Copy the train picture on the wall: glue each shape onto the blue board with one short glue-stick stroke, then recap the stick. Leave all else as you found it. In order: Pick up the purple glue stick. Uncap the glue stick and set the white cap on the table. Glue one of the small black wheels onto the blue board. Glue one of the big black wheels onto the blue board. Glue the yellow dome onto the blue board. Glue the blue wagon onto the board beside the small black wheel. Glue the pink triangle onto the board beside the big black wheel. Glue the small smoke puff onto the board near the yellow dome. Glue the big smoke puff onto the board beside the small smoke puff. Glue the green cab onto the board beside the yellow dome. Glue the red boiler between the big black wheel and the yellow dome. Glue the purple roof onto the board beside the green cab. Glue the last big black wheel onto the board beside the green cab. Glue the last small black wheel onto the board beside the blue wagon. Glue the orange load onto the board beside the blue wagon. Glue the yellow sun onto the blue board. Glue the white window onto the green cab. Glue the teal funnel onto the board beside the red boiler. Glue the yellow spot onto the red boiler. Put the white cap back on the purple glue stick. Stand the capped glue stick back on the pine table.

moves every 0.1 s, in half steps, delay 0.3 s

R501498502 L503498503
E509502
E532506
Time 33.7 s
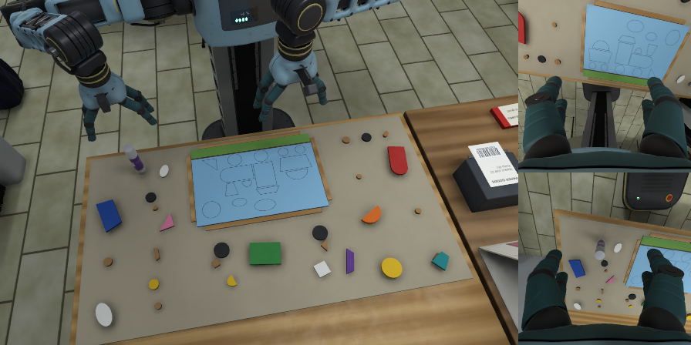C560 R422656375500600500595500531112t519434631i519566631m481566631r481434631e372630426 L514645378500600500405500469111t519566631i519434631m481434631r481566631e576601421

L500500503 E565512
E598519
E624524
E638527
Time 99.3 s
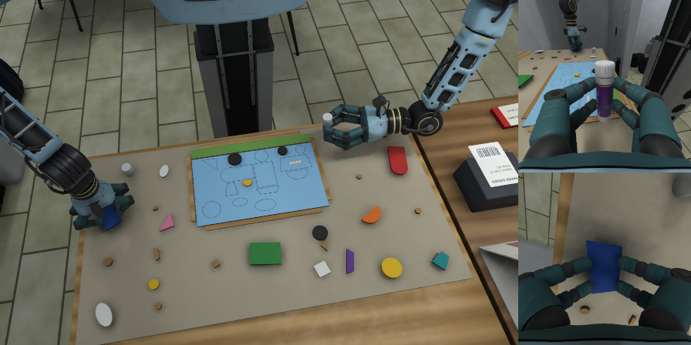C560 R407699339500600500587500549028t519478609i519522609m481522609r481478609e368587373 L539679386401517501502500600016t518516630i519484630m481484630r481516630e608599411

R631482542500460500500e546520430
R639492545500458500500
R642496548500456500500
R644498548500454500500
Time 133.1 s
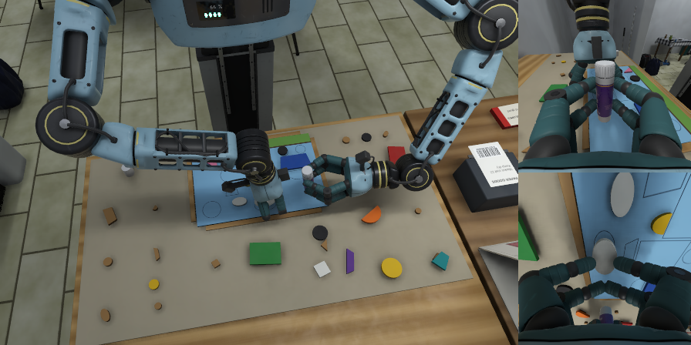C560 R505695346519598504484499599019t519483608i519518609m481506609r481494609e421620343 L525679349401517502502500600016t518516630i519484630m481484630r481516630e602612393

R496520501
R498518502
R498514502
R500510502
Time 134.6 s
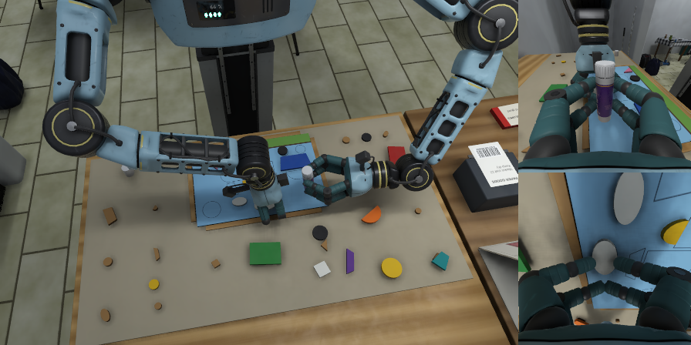C560 R504701345519598503484500599019t519483609i519518608m481506609r481493609e422622345 L525679349401517502502500600016t518516630i519484630m481484630r481516630e602612393

R464446496m500510500
R447430491
R442432493
R452446494i500500501
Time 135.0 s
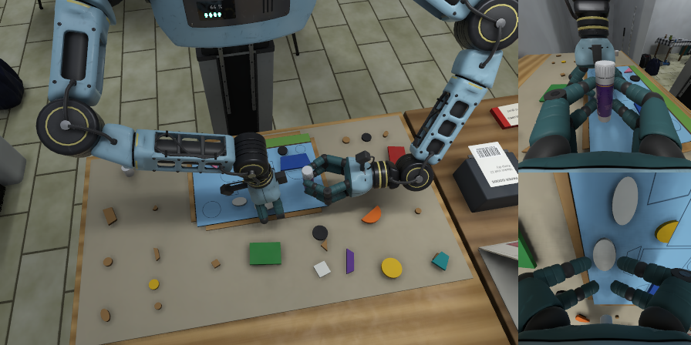C560 R503697345519598503484500599027t519478609i519521608m481517609r481483609e420621344 L525679349401517502502500600016t518516630i519484630m481484630r481516630e602612393

R470468499
R486484500
hold
hold
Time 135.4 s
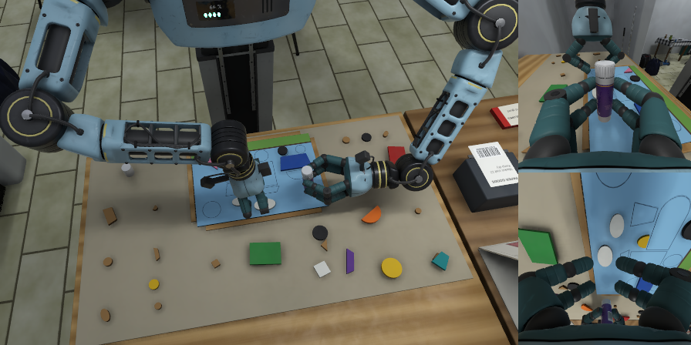C560 R494686344519598502484501599025t519480608i519520609m481521609r481480609e410615344 L525679349401517502502500600016t518516630i519484630m481484630r481516630e602612393

hold
Rt500499501
Rt500494508i500505507m500505507r500495507
Rt500481518i500519518m500519518r500481518
Rt500467521i500535521m500535522r500464522
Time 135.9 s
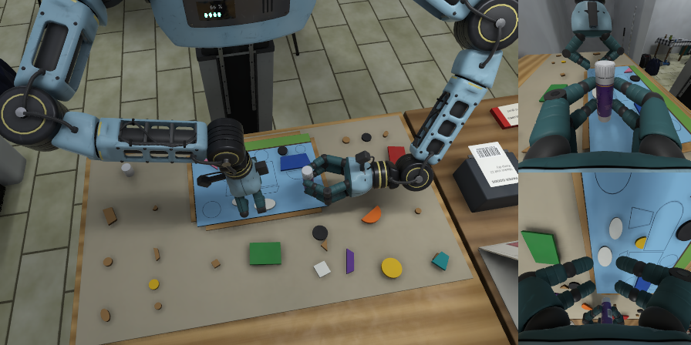C560 R493685344519598503484500599025t519480608i519521609m481521609r481480609e408614344 L525679349401517502502500600016t518516630i519484630m481484630r481516630e602612393

Rt500463514i500536516m500536516r500464516
Rt500475506i500530506m500530506r500470506
Rt500485501
hold
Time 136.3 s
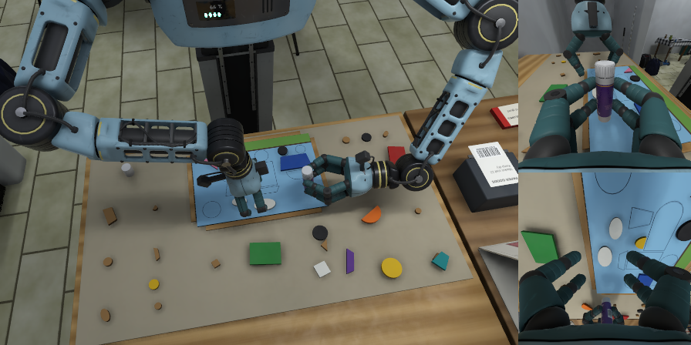C560 R493685344519598503484500599072t519455629i519543628m481543628r481457629e408614344 L525679349401517502502500600016t518516630i519484630m481484630r481516630e602612393

Rm500503500
R498498502500502500500t500506499i500493500m500493500r500507500
R496492501505514495500t500512499i500487500m500487500r500513500
R493482503510528489500t500511499m500488500
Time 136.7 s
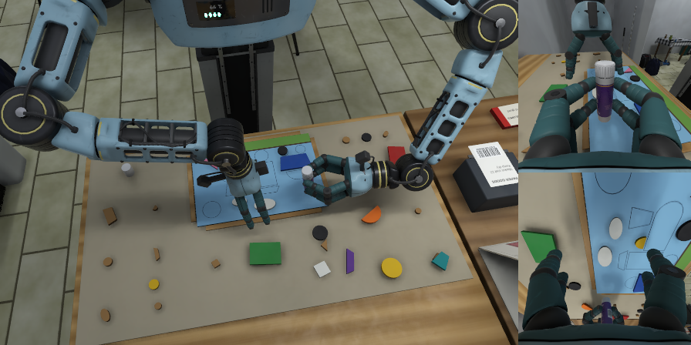C560 R493685344519598503484500599112t519434632i519566631m481566631r481435631e408614344 L525679349401517502502500600016t518516630i519484630m481484630r481516630e602612393

R489472504517550481500t500511500i500489500m500489500r500512500
R487462508525566474500t500512500i500488500m500488500r500512500
R485460508531576469500t500512500i500488500m500488500r500512500 L491496503500498500500
R483462507537576470500t500511500i500488500m500488500r500512500 L483494503500498502500
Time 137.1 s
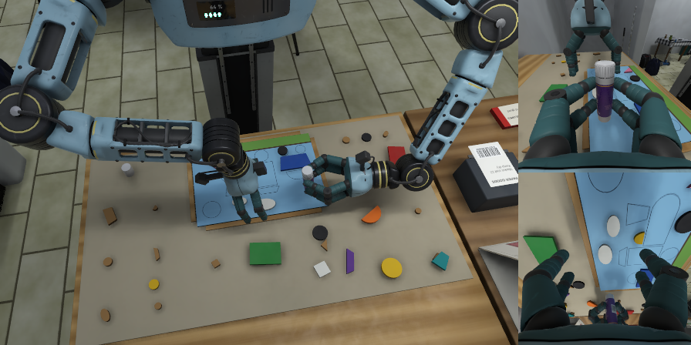C560 R493683344523597504495497600093t519445631i519554631m481554631r481446631e406614344 L525679349401517502502500600016t518516630i519484630m481484630r481516630e602612393

R483466507541576470500t500511500i500488500m500489500r500512500e432496544 L471490503501496504500
R485470506545574471500t500512500i500488500m500488500r500512500 L463486506501494506500
R485474506550572470500t500512500i500488500m500488500r500512500 L456484507499492508500
R485480508554568470500t500511500i500489500m500488500r500511500 L456484509499490508500
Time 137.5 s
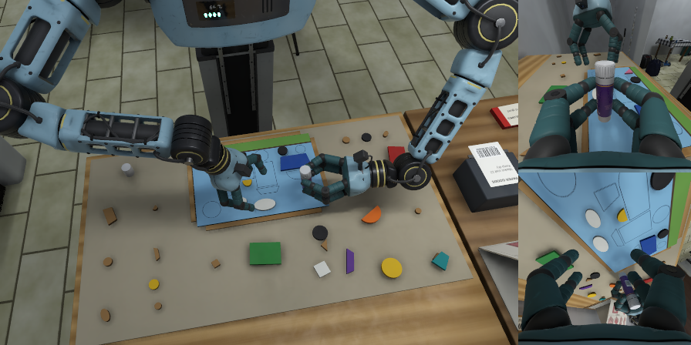C560 R491676345542590507537475590067t519459631i519541631m481542631r481459631e394615351 L523679350401516501501500600016t518516630i519484630m481484630r481516630e602612393

R485486508557564471500t500507498i500489498m500490498r500511498 L454484509499490508500
R485488508561562472500t500504500i500496500m500496500r500504500 L452482508501492508500
R485492506567562473500t500508498i500488497m500488497r500512497 L454484509499492508500
R485494508574560472500t500516496i500478493m500477493r500522493 L454484507499492508500
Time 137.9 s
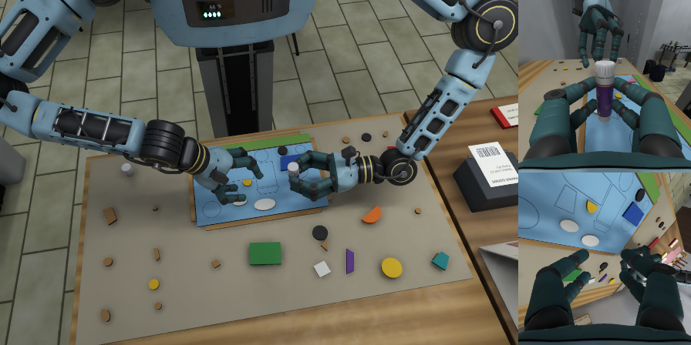C560 R489672346562578510562443554040t519473631i519528631m481529631r481472631e383614359 L516676350401512496496500600016t518516630i519484630m481484630r481516630e602613394

R485496508576554472500t500499501i500501501m500501501r500498501 L456484507499492508500
R485498508577550474500i500508502r500492502 L456484507499492508500
R487498506577544474500 L456484509501492508500
R487498506579540474500m500507501 L456484509501492508500
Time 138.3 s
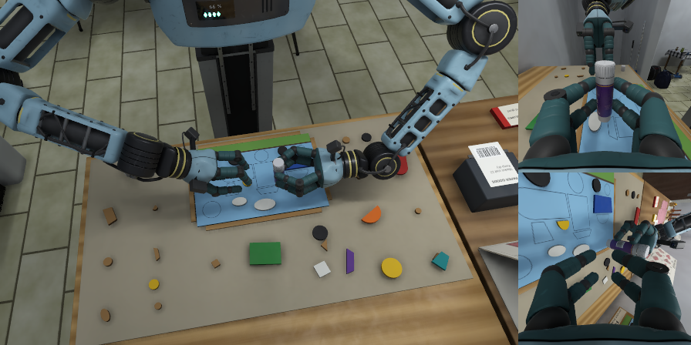C560 R486670347578561514561421500013t519485628i519513628m481513628r481487628e376614367 L507673351401507491491500600016t518516630i519484630m481484630r481516630e601615394

R487496508581534475500 L465486506499492508500
R487494508583530475500 L473490506499494506500
R489492508585526475500
R491490507587522476500e505536529
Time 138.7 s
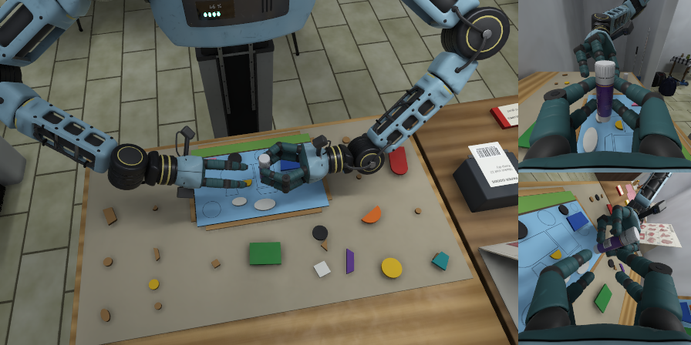C560 R484669348590541515542426448033t519476631i519524631m481524631r481476631e373617374 L500670352401502486486499599016t518516630i519484630m481484630r481516630e600619395

R491486507587516476500e510544538 L500498502e499496494
R489484508585512477500e513550545
R490486509572508481500e514542541
R493490507555504487500e511534530
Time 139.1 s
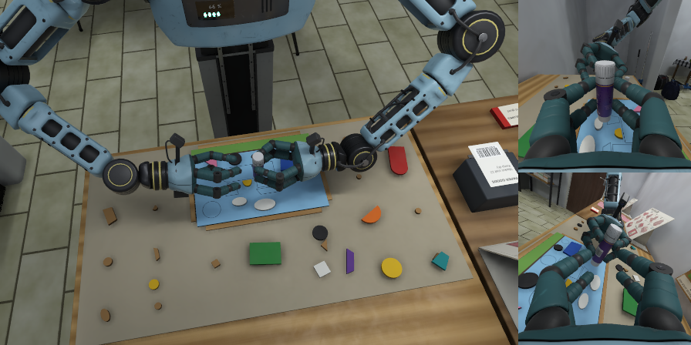C560 R482668349597518516522460411034t519475632i519525631m481525631r481476631e373621379 L497669352401500484484499599016t518516630i519484630m481484630r481516630e599620395

R497494504532502491500 Lt501479491i499535479m499536477r499463475
Li499535479m499536477r499463475
Li499535478m499536477r499463475
R500498502 Li499535478m499536477r499463475
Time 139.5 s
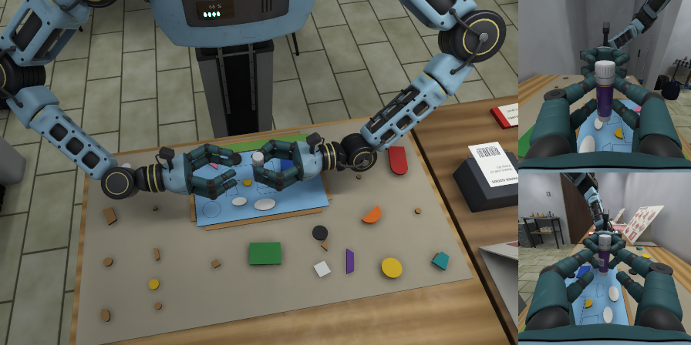C560 R480665350599501516516498401034t519475632i519525631m481525631r481475631e375628386 L497669353401500484484499599016t518516630i519484630m481484630r481516630e599620395

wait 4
R502500502
hold
hold
hold
R523496506500500502500
R543494509499500504500e520524503
R559496514e529536507
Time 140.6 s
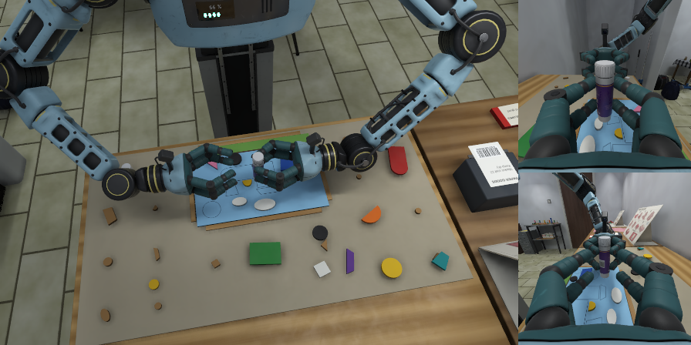C560 R481665350599499515515501401034t519475632i519525631m481525631r481475631e376630387 L497669352401500484484499599016t519516630i519484630m481484630r481516630e599620395

R559498512e533538507
R551500510e528532501
R539500508e521522497
R523500506e513512496
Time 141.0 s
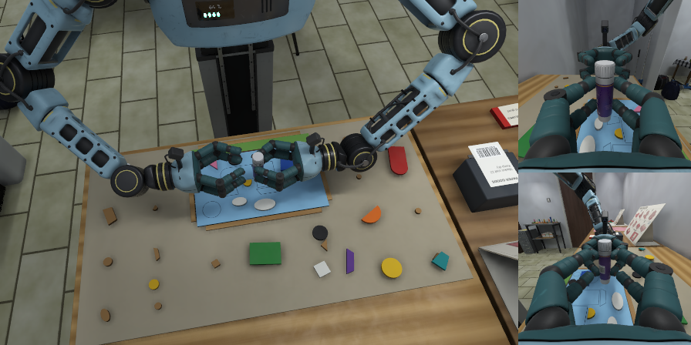C560 R487664351599501516516501401034t519475632i519525631m481525631r481475631e378633387 L497669352401500484484499599016t519516630i519484630m481484630r481516630e599620395

R513500504t500506499i500496500m500495500r500504500e509506497
R508498503
Rt500506500i500496500r500504500
Rt500505500i500496500m500495500r500504500
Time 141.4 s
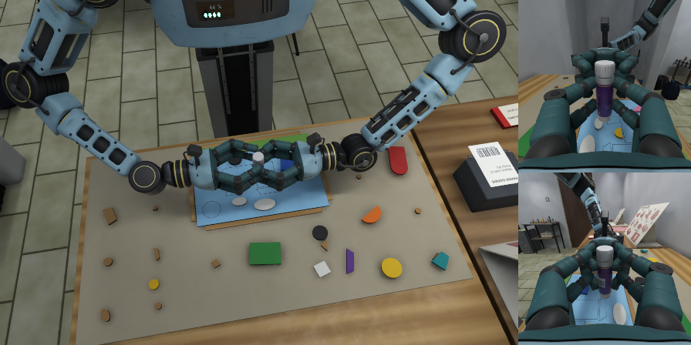C560 R494664352599501515515501401034t519475632i519525631m481525631r481475631e382638387 L497669352401500484484499599016t519516630i519484630m481484630r481516630e599620395

Rt500504500i500496500m500495500r500504500
Rt500501500i500496500r500504500
Ri500501500m500501500r500504500
Rt500502500i500499500m500498500r500501500
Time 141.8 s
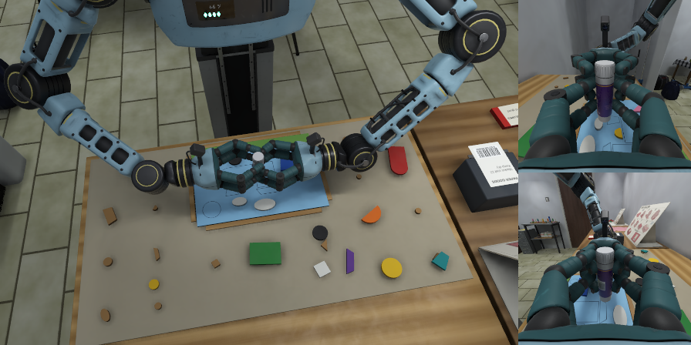C560 R495664352599501515515501401023t519482631i519521631m481520631r481480631e383638387 L497669352401500484484499599016t519516630i519484630m481484630r481516630e599620395

Rt500512496i500484495m500483494r500515495
Rt500521491i500470486m500469485r500528486
Rt500526486i500462478m500462477r500536478
hold
Ri500464478
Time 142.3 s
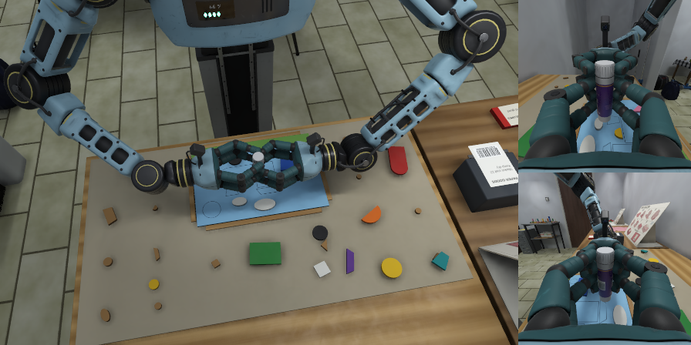C560 R495664352599501515515501401019t519484631i519518631m481518631r481483631e383638387 L497669352401500484484499599016t519516630i519484630m481484630r481516630e599620395

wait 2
Lt500486495i499526487m499530485r499466479
Lt500498501i499515496m499516495r499482494
Lt500522505i500488504m500484505r500515505
Lt500541503i500458503m500458503r500536504
Lt500543500i500453500m500453500r500542501
Lt500530496r500535498
Lt500515496i500479495m500480495r500524495
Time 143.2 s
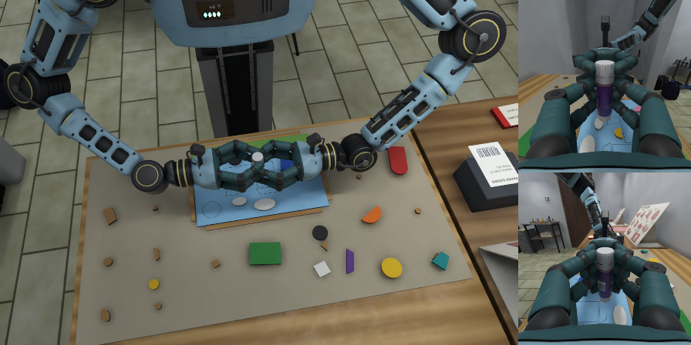C560 R495664352599501515515500401017t519485630i519517631m481517631r481484630e383638387 L497669352401500484484499599021t519520633i519483632m481483632r481518632e599620395

hold
Lr500507498
R487500504500498502500
R466500509499496504500
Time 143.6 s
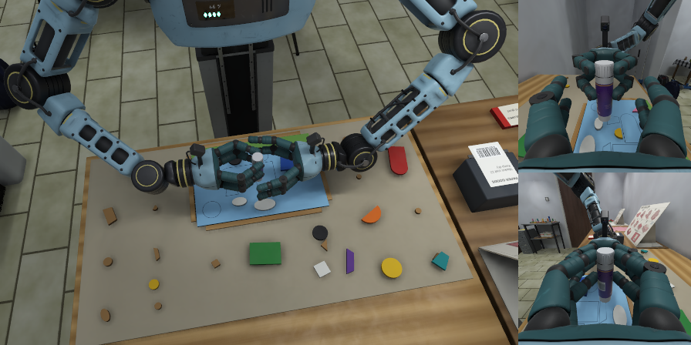C560 R495664352599501515515501401017t519485630i519517631m481517631r481484630e383638387 L497669352401500484484499599109t519563632i519438633m481438633r481559633e599620395

R431500513497494506500
R395500519497492508500
R371498523497490508500
R360496528496488510500
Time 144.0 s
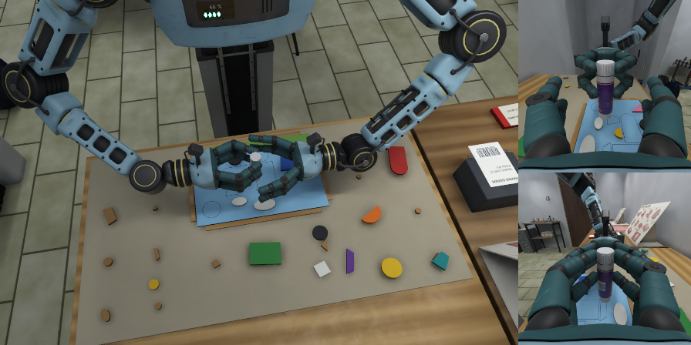C560 R493664353599502516516501401017t519485630i519517631m481517631r481484630e382637387 L497669352401500484484499599111t519566631i519434631m481435631r481566631e599620395

R360498528498488510500
R366498527498488510500
R368508527498486510500
R366520527497486508500
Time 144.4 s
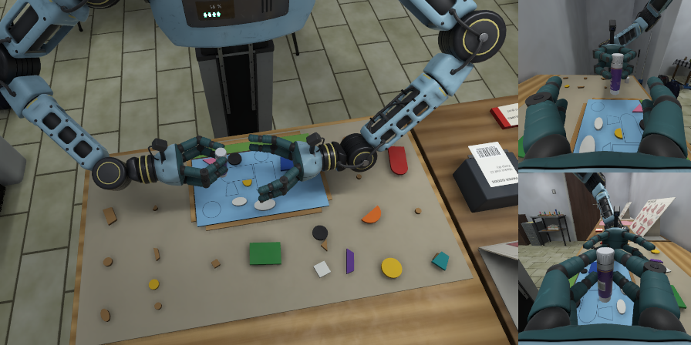C560 R473664356597508521521500402017t519485630i519517631m481517631r481484630e370624391 L497669353401500484484499599111t519566631i519434631m481434631r481566631e599620395

R374534524497488508500
R397542520497490506500
R431538515499492506500
R464524510
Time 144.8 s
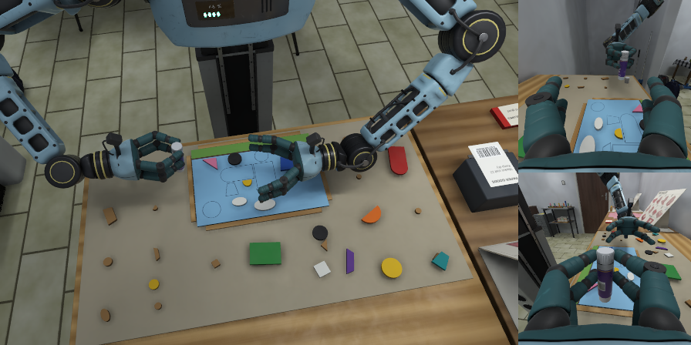C560 R449666361595514528528500404017t519485630i519517631m481517631r481484630e363607392 L497669352401500484484499599111t519566631i519434631m481434631r481566631e599620395

Rt500523488m500463477
hold
R502500502500500500500
hold
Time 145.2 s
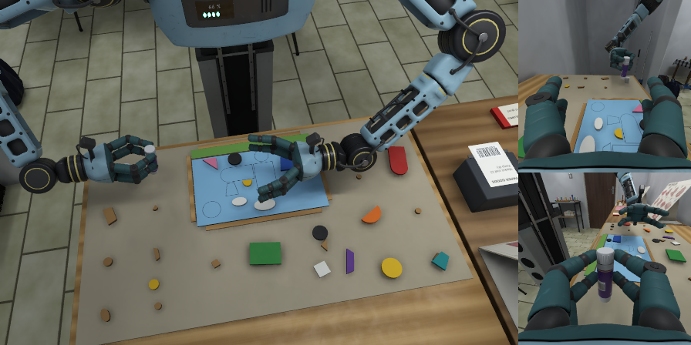C560 R434672363593518532532500405017t519485630i519517631m481517631r481484630e363605392 L497669352401500484484499599111t519566631i519434631m481434631r481566631e599620395

hold
L519500505i500501500
L541500509t500494500i500506500m500506500r500494500
L569500511498500500500t500488500i500512500m500512500r500488500
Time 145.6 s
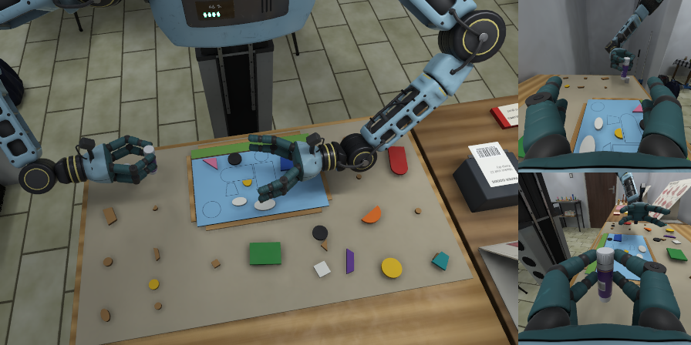C560 R434673364593518532533500405017t519485630i519517631m481517631r481484630e363606392 L497669352401500484484499599111t519566631i519434631m481434631r481566631e599620395

L583500512494500497500i500512500m500512500
L572504504478502484500t500489500i500511500m500511500r500489500
L548510492458504471500t500489500i500511500m500511500r500489500
L520514479442508460500t500489497i500511497m500511497r500489499
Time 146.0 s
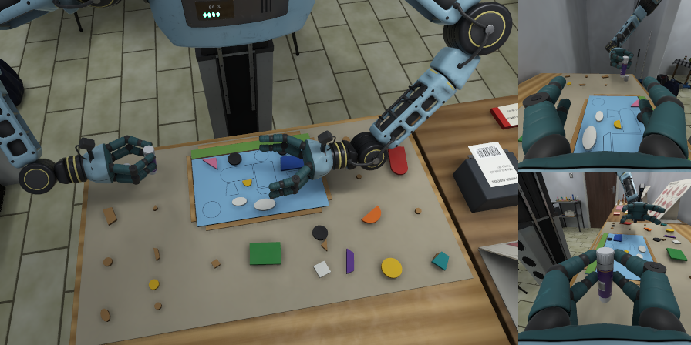C560 R434673363593518532533500405017t519485630i519517631m481517631r481484630e363606392 L505669353401500484484500599099t519558632i519442632m481442631r481559632e602618397

L501516470432512454500t500489491i500511493m500511492r500489494
L491518466425518449500t500486484i500513486m500514485r500489487
L488520464422524447500t500487486i500514486m500514486r500485485
L486520463422530445500t499499500i500505499m500505499r500495499
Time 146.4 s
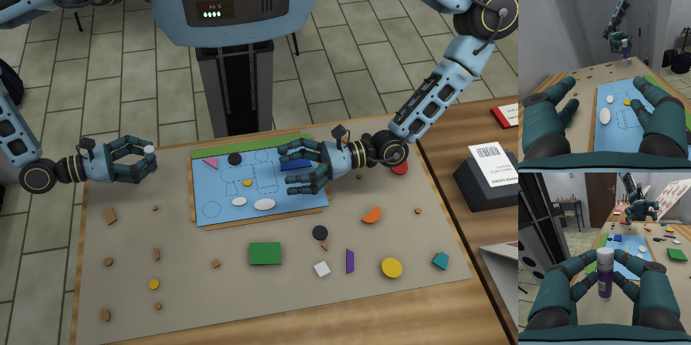C560 R434673364593518532533500405017t519485630i519517631m481517631r481484630e363606392 L513672352402514485490528596073t519544630i519455630m481455630r481546631e605613401

L486516461424534445500t499499498i500503495m500503495r500497495
L486512463428536448500t499497496i500504494m500504495r500496494
L485506465431540450500t499495494i500502494m500503494r500497494
L485502465435546449500t500497496i500503495m500503496r500495494
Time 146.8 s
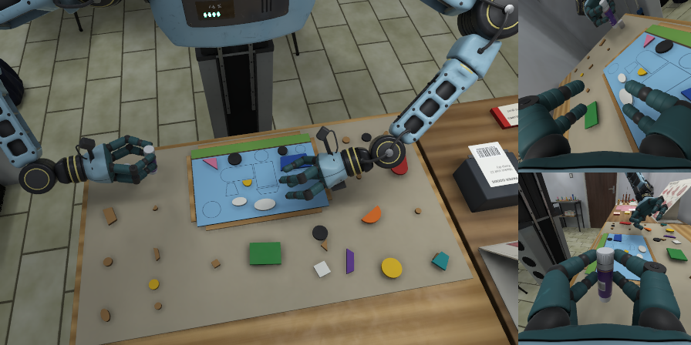C560 R434673364593518532533500405017t519485630i519517631m481517631r481484630e363606392 L511676345409538487519567572050t520534619i519467620m481467620r481534621e605609396

L486498463438552447500t500498499i500502499m500503498r500498499
L486498463442556448500t500501500i500500499m500499500r500500499
L486498463445560451500t500500499i500501499m500500499r500499498
L485496465449564451500r500499498
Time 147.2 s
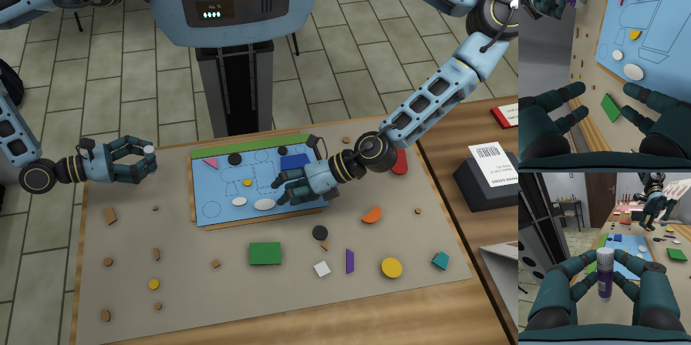C560 R434673364593518532533500405017t519485630i519517631m481517631r481484630e363606392 L508678338421560489555578530043t519529614i519470614m481471614r481530615e601601385

L486496463453568450500
L486498463455574450500
L486504463461576451500
L483510465467578454500e423490463
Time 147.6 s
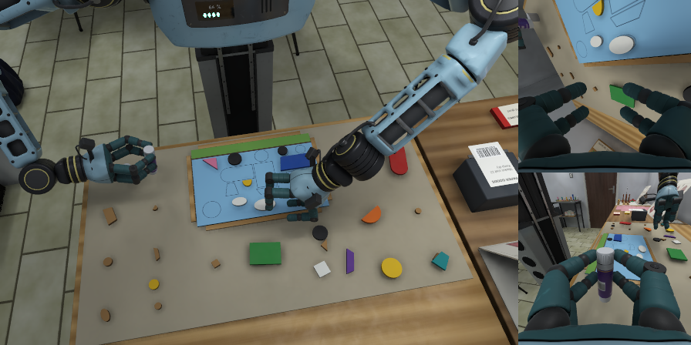C560 R434673363593518532533500405017t519485630i519517631m481517631r481484630e363606392 L506678332438578492578559479041t519529613i519471613m481471613r481529613e589586371

L483518465473578455500e438522470
L485530465477580456500e438548470
L486540463481582456500
Rt500523489i500463477 L485552465486582459500
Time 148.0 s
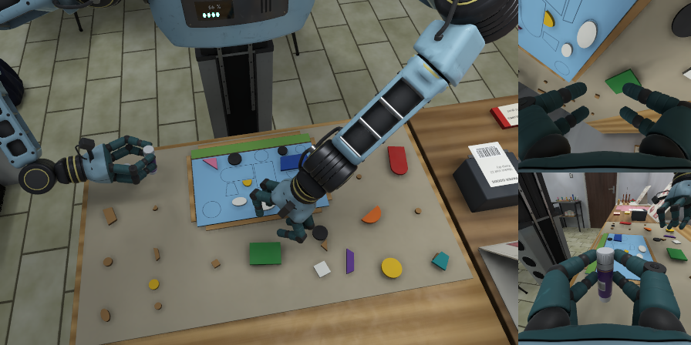C560 R434673364593518532533500405017t519485630i519517631m481517631r481484630e363606392 L503679325461592496569527433041t519528613i519471613m481471613r481528613e573577362

Re500500500 L483558467490580462500e414568480
L486556475495568469500e425566490
L491548482498552475500e436560496
L497530491498530486500
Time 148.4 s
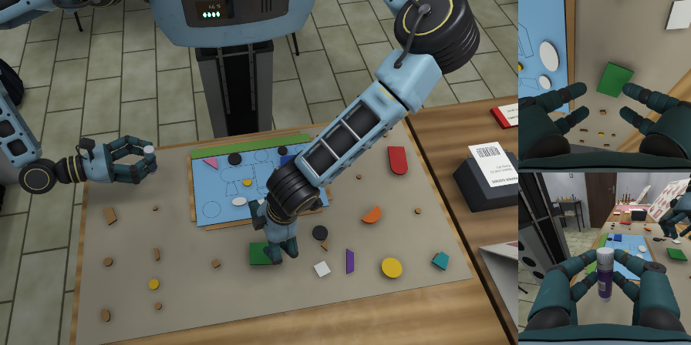C560 R434673363593518532533500405017t519485630i519517631m481517631r481484630e363606392 L501687318485599500531504405041t519528613i519471613m481471613r481528613e560586357

hold
hold
hold
L500498502500500500500
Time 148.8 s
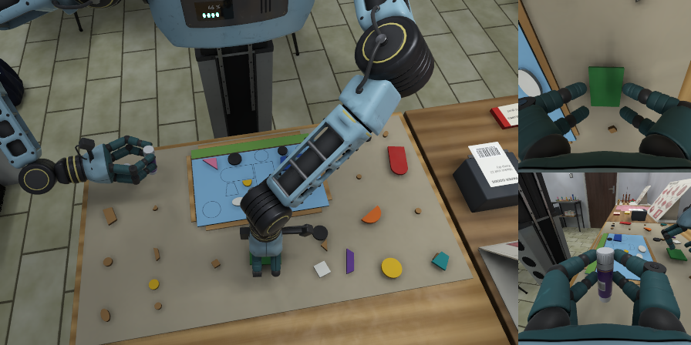C560 R434673363593518532533500405017t519485630i519517631m481517631r481484630e363605392 L500695315499600501502501400041t519528613i519471613m481471613r481528613e549596355

hold
hold
hold
hold
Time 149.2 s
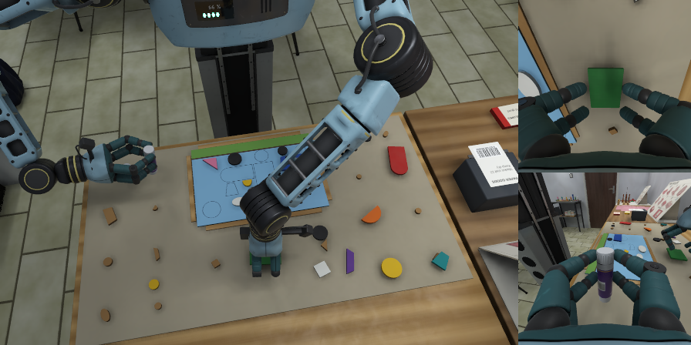C560 R434673363593518532533500405017t519485630i519517631m481517631r481484630e363605392 L500695314500600501501501400041t519528613i519471613m481471613r481528613e548596355

hold
L504500503
hold
L506498503
L504498503
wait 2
R520500503 L500510502498500500500
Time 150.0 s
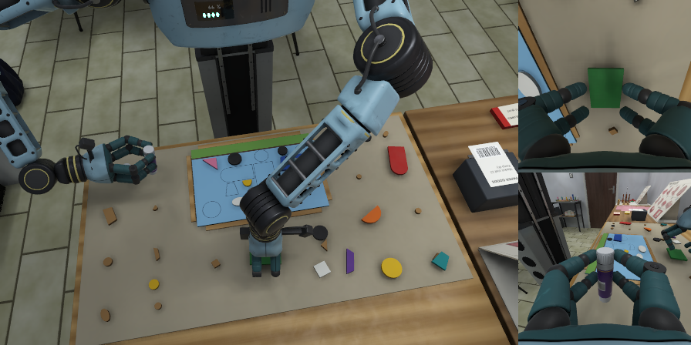C560 R434673363593518532533500405017t519485630i519517631m481517631r481484630e363605392 L500695315500600501501501400041t519528613i519471613m481471613r481528613e548597355

R542502505 L498520500
R576504506 L498528500e493532505
R602506509 L500528502e495536505
R622508508 L502522502e499526506
R628506509 L504514503e496520501
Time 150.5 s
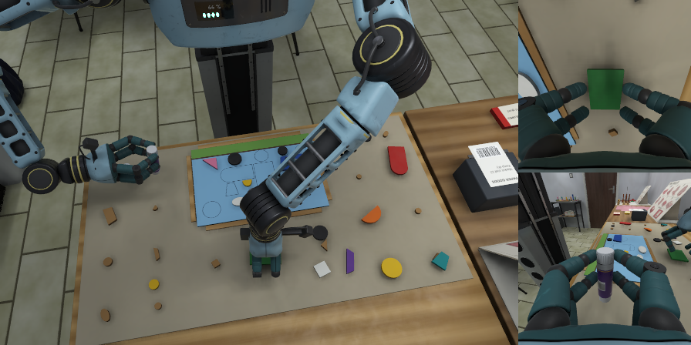C560 R437673364593518532533500406017t519485630i519517631m481517631r481484630e363607393 L500697314500600500501500400041t519528613i519471613m481471613r481528613e548598355

R630504509 L502508502
R630500509 Lt500497497r500497497
R635500508
R638500508
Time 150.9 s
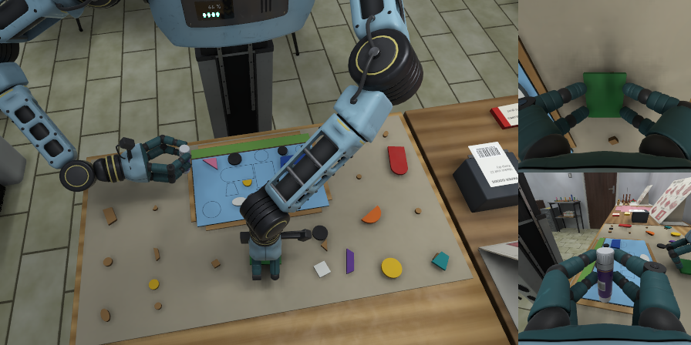C560 R456675365593517533533500406017t519485630i519517631m481517631r481484630e367618394 L499701314500600500501500400040t519528612i519471613m481471613r481528612e547602356

R638504508 Lr500497498
R633508508 Lt500499499i500503499m500503499r500498499
R618520509 Lt500497499i500505498m500505498r500496499
R598530508
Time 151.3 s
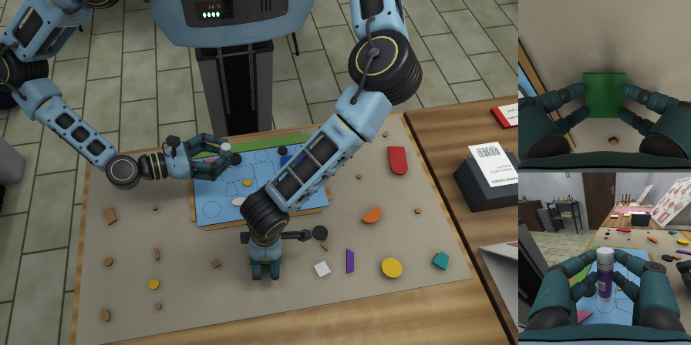C560 R479675366593517533533500406017t519485630i519517631m481517631r481484630e376631392 L499701314500600500501500400038t519526610i519472613m481472613r481526610e547603356

R564534506 Lm500504499
R534534504 Lm500503499r500496498
R512530502
R502522500 L502502502
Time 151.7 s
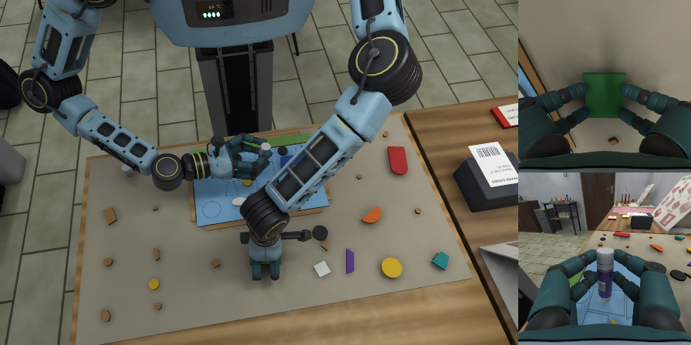C560 R501678368593517533533500406017t519485630i519517631m481517631r481484630e389643388 L499701314500600500501500400036t519526610i519473611m481473611r481526610e547603356

R488512498
R474506496 L502500502
R464502496
R462500498e475484502 L502496502
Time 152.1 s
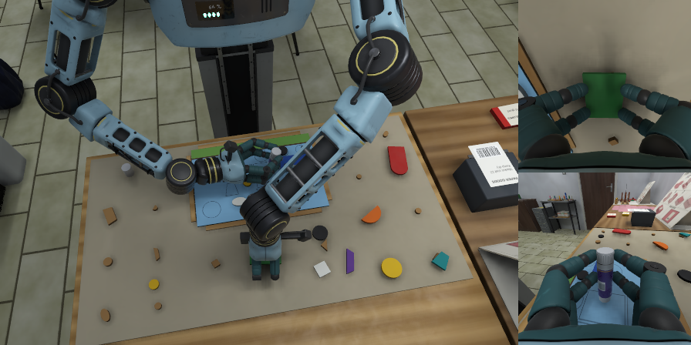C560 R505684368593517532533500406017t519485630i519517631m481517631r481484630e394646388 L499701314500600500501500400036t519525610i519473611m481473611r481526610e547603356

R472492497e478484498 L501486504
R486482500500500500500e483486495 L501474506500502500500
R494472501 L500458522500514500500
R492468501 L501448543500532500500
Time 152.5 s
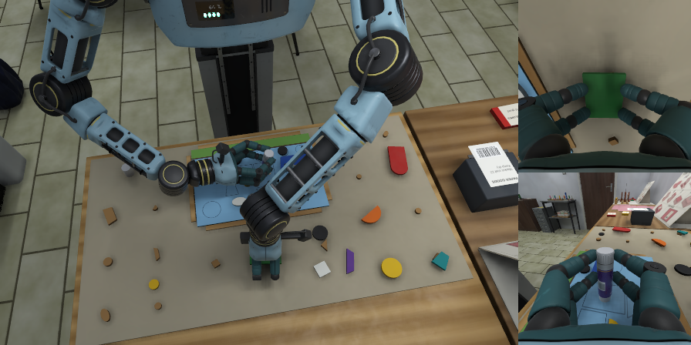C560 R500684367593517532533500405017t519485630i519517631m481517631r481484630e391645389 L500701314500600500501500400036t519525610i519473611m481473611r481525610e547603356

R464466496 L502452575500558500500
R434466493 L502464602500578500500
R405472488 L503478620500590500500
R393478487 L504488626502596500500
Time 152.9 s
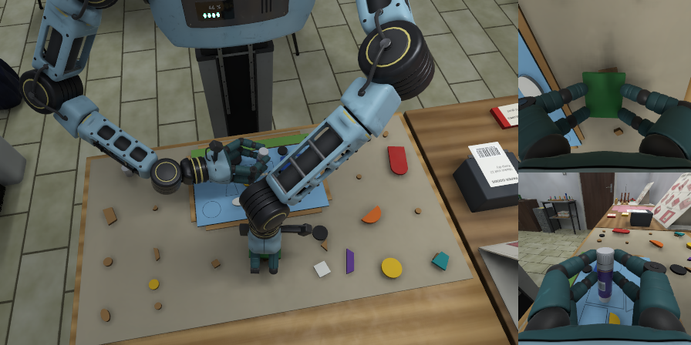C560 R497680366593518532532500405017t519485630i519517631m481517631r481484630e387642389 L500695317500600500493500400036t519525610i519473612m481473612r481525610e551597355

R403486486 L504496626502598500500e512468504
R425490490e465458504 L504504626502598498500e500476500
R456494495 L504514622502594498500e490488498
L504524614502588498500e485500495
